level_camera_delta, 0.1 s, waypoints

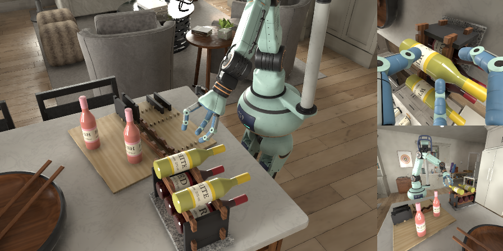R 11 707 904, -53 78 -33, 84 55 -3, 61, tips 0 -39 147, 33 20 147, -34 19 147. Base. Camera 954, -1 60 80, 100 2 0

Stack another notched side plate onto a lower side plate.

R463507554485528484501t500500500i500500500m499500500 B500500500
